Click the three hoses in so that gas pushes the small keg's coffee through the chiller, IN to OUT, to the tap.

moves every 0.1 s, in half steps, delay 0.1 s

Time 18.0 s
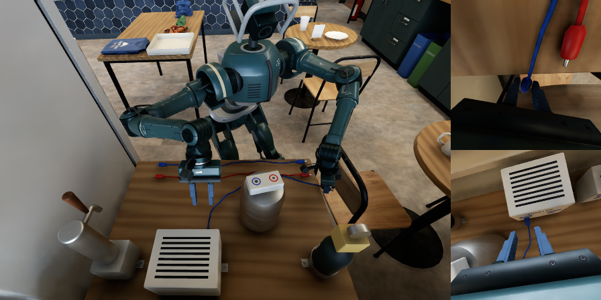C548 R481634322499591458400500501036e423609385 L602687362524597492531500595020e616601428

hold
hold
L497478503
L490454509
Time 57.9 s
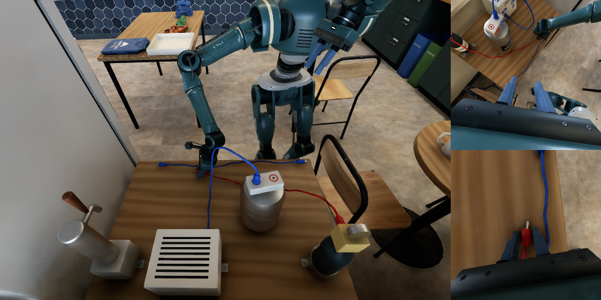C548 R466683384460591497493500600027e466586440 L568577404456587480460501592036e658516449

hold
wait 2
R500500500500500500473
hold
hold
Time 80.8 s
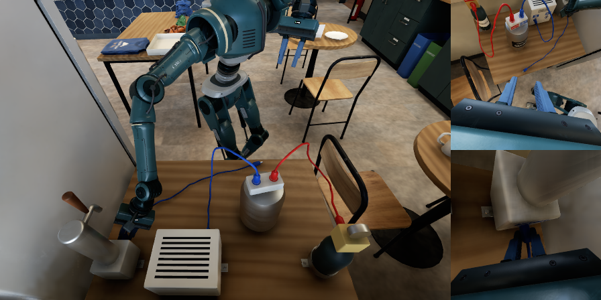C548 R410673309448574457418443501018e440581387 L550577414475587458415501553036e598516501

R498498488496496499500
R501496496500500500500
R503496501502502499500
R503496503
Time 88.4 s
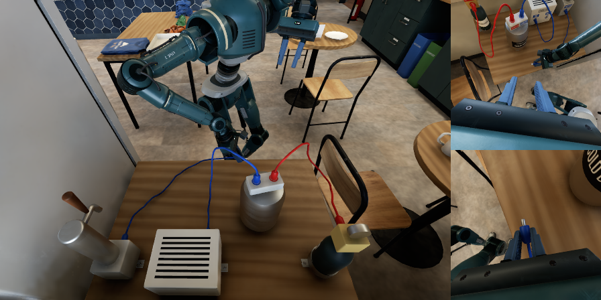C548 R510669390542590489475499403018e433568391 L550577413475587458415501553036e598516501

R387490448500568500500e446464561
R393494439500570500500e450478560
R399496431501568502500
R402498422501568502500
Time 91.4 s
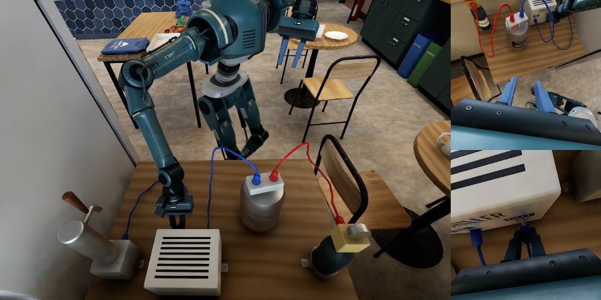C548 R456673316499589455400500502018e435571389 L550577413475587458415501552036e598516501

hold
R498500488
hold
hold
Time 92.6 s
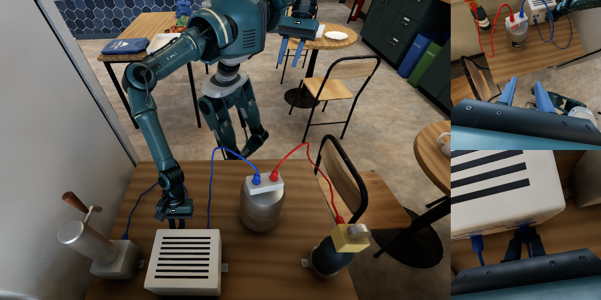C548 R456673313498589455400499502018e437573388 L550577414475587458415501552036e598516501

R499500496501500497500
R499498504504500499500
hold
hold
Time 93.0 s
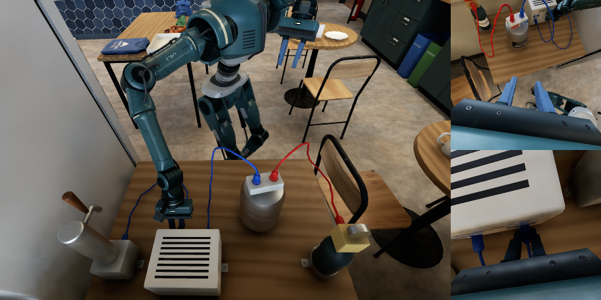C548 R456673313499590456400500502018e436572388 L550577413475587458415501552036e598516501

R501500504
hold
hold
R500500506502500499518
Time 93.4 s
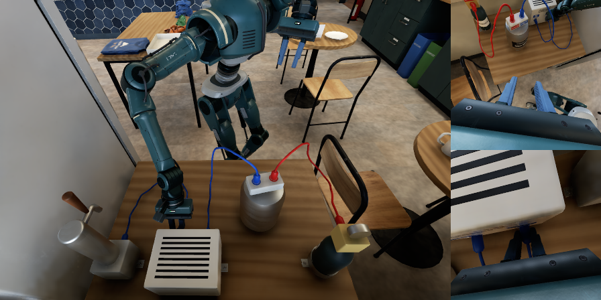C548 R456673313499590456400500502018e436572388 L550577413475587458415501552036e598516501

hold
hold
hold
hold
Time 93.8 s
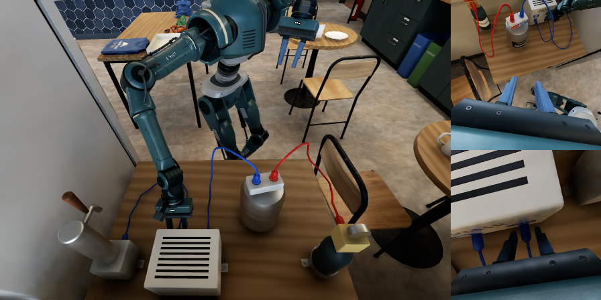C548 R456673314499590457400500502036e436572388 L550577413475587458415501552036e598516501

hold
R500496500
R500484506
R500466515
R501438523
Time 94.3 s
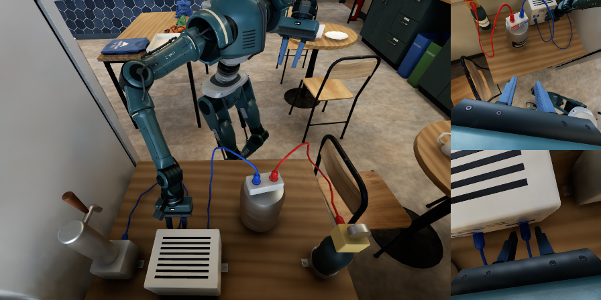C548 R456671315499590457400500502036e435571389 L550577413475587458415501552036e598516501

R501414529
R500398525
R502392518e457462549
R502398512e464476545
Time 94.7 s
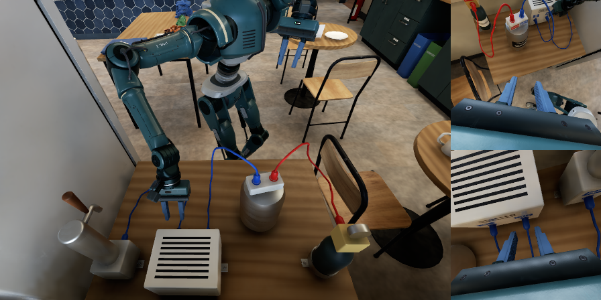C548 R456653320499590457400500502036e427563397 L550577413475587458415501552036e598516501

R500410508
R499426504
R501444504
R501460502
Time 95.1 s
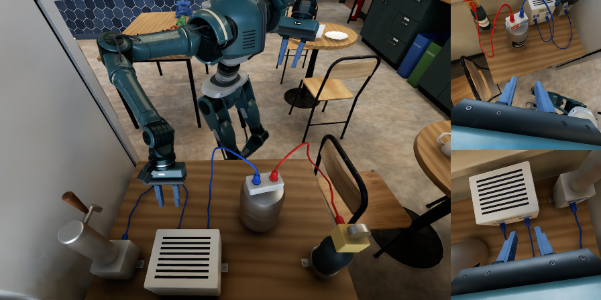C548 R456635322499590457400500502036e421558405 L550577413475587458415501552036e598516501

R501474502
hold
R500498500
hold
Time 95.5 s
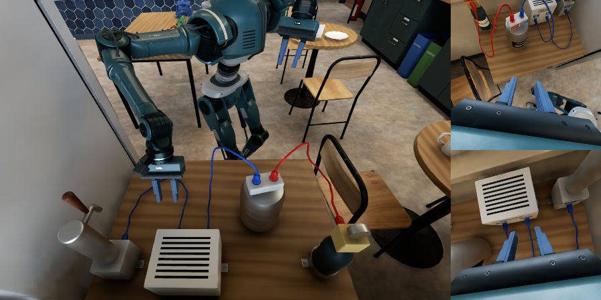C548 R456630322500590457400500502036e419557407 L550577413475587458415501552036e598516501

hold
hold
hold
hold
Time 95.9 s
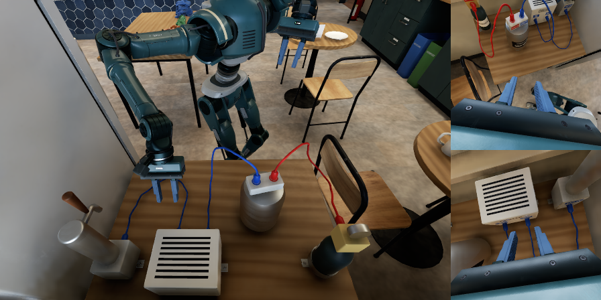C548 R456630322500590457400500502036e419557407 L550577413475587458415501552036e598516501

hold
hold
hold
hold
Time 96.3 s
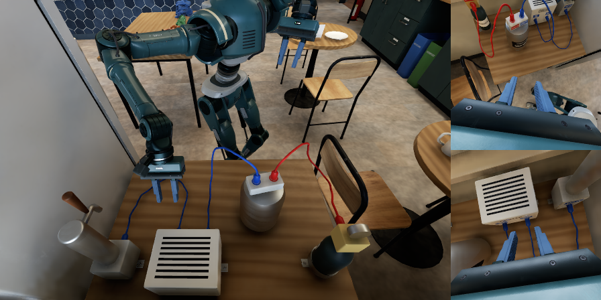C548 R456630322500590457400500502036e419557407 L550577413475587458415501552036e598516501

done
